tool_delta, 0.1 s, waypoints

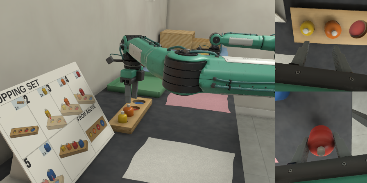R 458 409 1610, 0 100 0, 28 0 96, 50. L -14 364 1016, -1 100 0, 40 0 92, 50. Base. Camera 478, 1 32 95, 100 -3 0

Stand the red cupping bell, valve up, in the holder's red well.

R521463450499500500496 L458453500500500527500 B500500500
